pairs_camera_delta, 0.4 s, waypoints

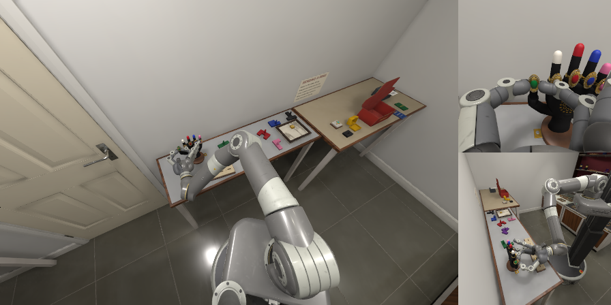R -296 -18 973, -35 -77 53, 94 -30 17, 12, tips 0 -19 158, 30 125 157, 0 16 160, -30 109 170. Camera 954, 0 -58 -82

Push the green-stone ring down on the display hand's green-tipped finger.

position x=+0 y=+8 z=+11 rotation rx=-0.2 ry=+0.0 rz=-0.1 grip=-12 thumb thumb_x=+0 thumb_y=+13 thumb_z=-8 index index_x=+0 index_y=+3 index_z=-3 middle middle_x=+0 middle_y=-19 middle_z=-10 ring ring_x=+0 ring_y=+4 ring_z=-3
